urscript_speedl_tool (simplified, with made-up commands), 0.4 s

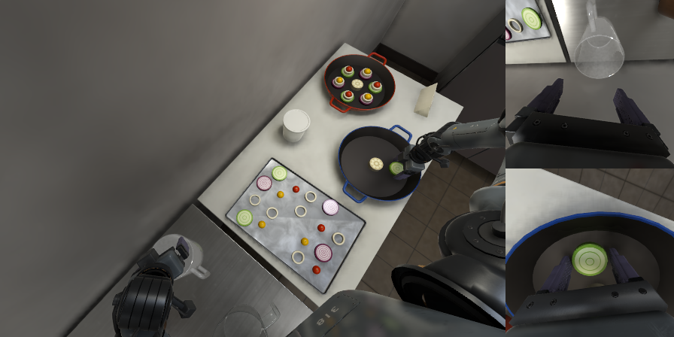R 600 876 344, 0 100 0, -20 0 -98, 70. L -219 603 5, -24 91 34, -82 0 -58, 94. Base. Head -35 69. Camera 1894, 0 93 37, 100 0 0

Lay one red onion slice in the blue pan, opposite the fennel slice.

right: speedl(in_tool([-0.006, 0.009, -0.060, 0.00, 0.00, 0.00]), a=5)
right: rq_move(65)
left: speedl(in_tool([0.000, 0.000, 0.000, 0.00, 0.00, 0.00]), a=5)
left: rq_move(0)
set_base([0.000, 0.000, 0.000])
set_head([0.00, 0.00])
